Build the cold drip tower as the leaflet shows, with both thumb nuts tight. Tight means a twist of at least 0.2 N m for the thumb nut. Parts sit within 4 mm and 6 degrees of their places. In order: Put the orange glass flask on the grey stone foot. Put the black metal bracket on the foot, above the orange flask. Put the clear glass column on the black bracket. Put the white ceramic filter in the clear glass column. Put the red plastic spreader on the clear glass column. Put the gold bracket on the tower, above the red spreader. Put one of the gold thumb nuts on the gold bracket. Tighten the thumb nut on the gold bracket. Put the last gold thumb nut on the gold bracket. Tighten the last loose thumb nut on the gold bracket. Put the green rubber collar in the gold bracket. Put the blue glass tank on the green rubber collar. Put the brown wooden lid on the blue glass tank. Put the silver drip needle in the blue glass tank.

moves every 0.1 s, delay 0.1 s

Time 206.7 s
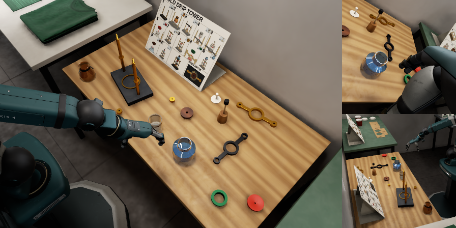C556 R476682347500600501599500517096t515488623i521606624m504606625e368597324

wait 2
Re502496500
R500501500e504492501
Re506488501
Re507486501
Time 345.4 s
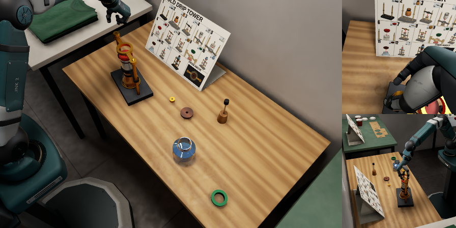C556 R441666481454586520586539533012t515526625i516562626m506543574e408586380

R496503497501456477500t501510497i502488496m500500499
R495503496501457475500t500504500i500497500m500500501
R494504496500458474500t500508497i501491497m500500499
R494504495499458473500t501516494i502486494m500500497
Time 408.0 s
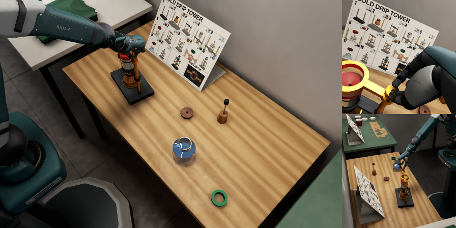C556 R463674440486595527586498550000t512536623i516559625m506543573e405573353

R500497501493490496500m500500497
R499496504485476488500t504508498i501491497m500500497
R497497505481466483500t503506498i501492497m500500497
R495497505482462479500t501504499i501495498m500500497
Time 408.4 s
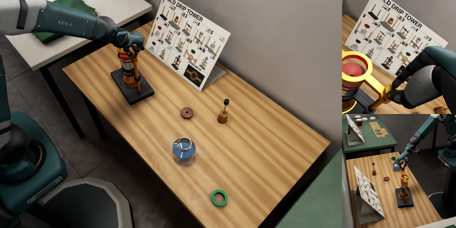C556 R463674440492599509572499570000t515535624i516558625m506544569e405573354

R493498504486462477500t500503499i501497499m500500497
R492501502489463475500t500496502i499505502m500500503
R494508501493474482500i499505502
R497515500497490493500
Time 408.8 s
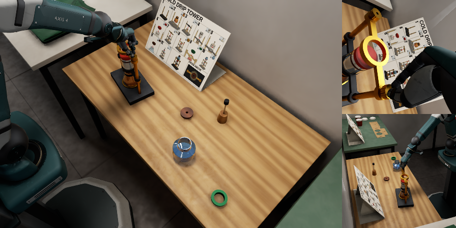C556 R462673441527596494524499597000t515537624i516556625m506543568e403573355

R499520499499498499500m500500502
R501524500t501497501m500500502
R503525501500505505500t502495501m500500502
R505524502502513510500t503494502m500500502
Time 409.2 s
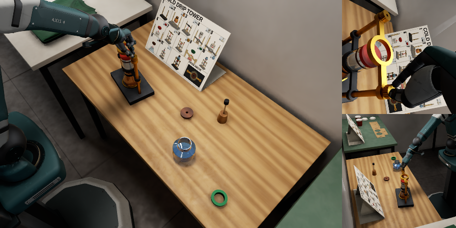C556 R461674441531595494520499598000t513539623i516559626m506543572e403573355

R506524502504519515500t504493503m500500502
R507524500506524518500t505493503
R507524499508527518500t506493503
R505525499510528517500
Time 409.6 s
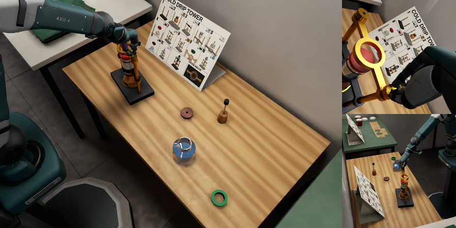C556 R463674441509600497548499588000t512538623i516558626m507543574e405574356

R504525498511528516500t507492503
R503525497513527515500t508492503
R501525498513524512500t509491503
R499525499512519510500t510491504
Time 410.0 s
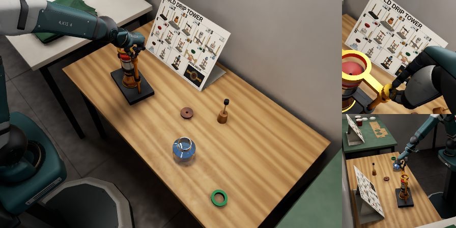C556 R464674440489598516578499562000t511538623i516558626m506543574e406573355

R499525501508513506500t511489504
Rt513487505
hold
R498525505t514485505
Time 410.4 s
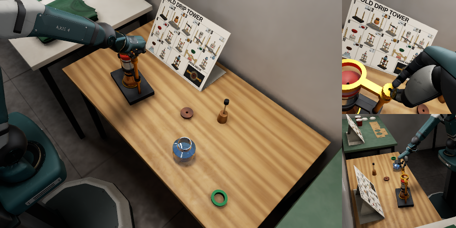C556 R464673439486595527586499550000t511540623i516558626m506543574e405573353

Rt515484504
Rt515482504
Rt516481504
Rt516480504
Rt517480503
R498525505t518479503
Rt518478503
R497525505500501502500t519478504
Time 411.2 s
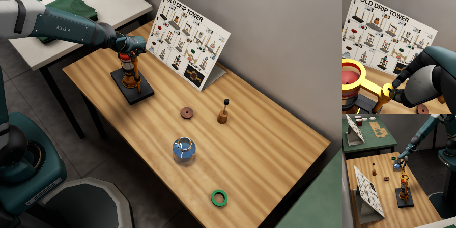C556 R464674439486595527586498550000t513539623i516558626m506543574e405573353

Rt519478504
R496519505t519477504
R496512506
R496504505t519476504
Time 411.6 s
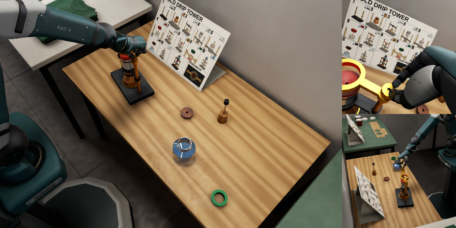C556 R464674439485595526586499550000t515537623i516558626m506543574e405573353

R498496503t506491502
R499494500t491512499
R501495500t488517499
R501499500t489514498
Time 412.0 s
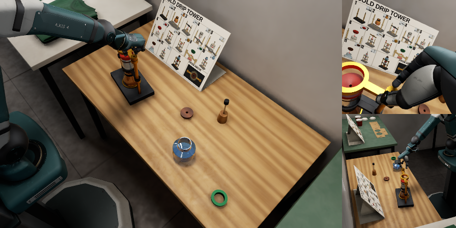C556 R463672440485595526587500550012t524524627i516558626m506543574e404573352

Rt493508498
hold
R500500500500500500500
R501500497t499492500i499508500
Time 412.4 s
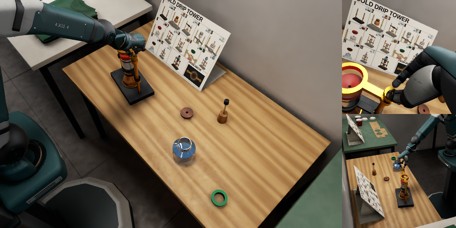C556 R463672440485595527587500550001t516535624i516558626m506543574e404572352

R505501489499501500500t500483500i500517500
R510501477499503499500t500484500
R515500465498505498500i500510500
R518500456497506498500
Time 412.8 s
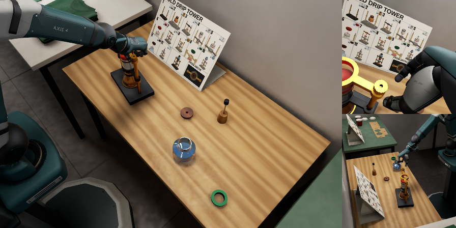C556 R467672433487596526588499547023t515521624i516573626m507543574e403572349

R521500452497506498500
R522500450496507498500
R522501449496508498500
R523501449496508498500
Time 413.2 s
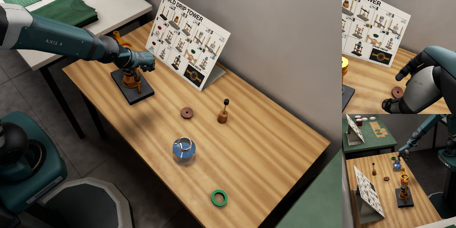C556 R475672413492597523593499538026t515518624i515575626m507543574e400570342

R524500448496508498500
R523502448496508499500
R525504449496509499500
R527509450496509499500
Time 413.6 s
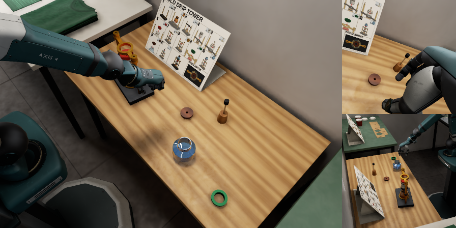C556 R484672391497598519597498526026t515518624i515575626m507543574e397569337

R529515453496508499500
R530520456496508499500
R531525459496507500500
R532529461497507500500
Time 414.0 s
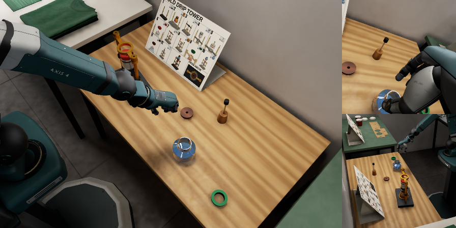C556 R496679373499599514599499514026t515518624i515575626m507543574e403570337

R533530462497507499500
R533530463497506499500
R532530464497505499500
R531530464497505500500
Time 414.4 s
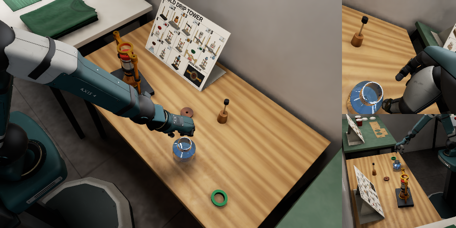C556 R510692358501600510600499505026t515518624i515575626m507543574e420575338

R532530464497505500500
R532530464497505500500
R532531464497504499500
R531530464497504499500
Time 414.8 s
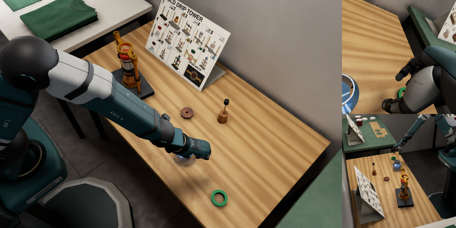C556 R523705343500600506600500498026t515518624i515575626m507543574e436583335

R531530464497504500500
R531530465497503500500
R529529467497503500500
R526525471
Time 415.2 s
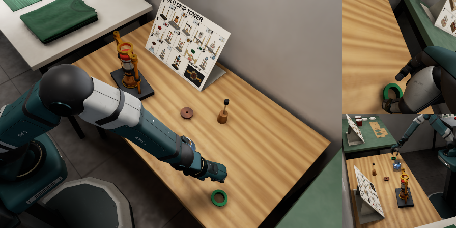C556 R536718329500600502600500493026t515518624i515575626m507543574e450595329

R519519478498502499500
R512512485
R506505493
hold
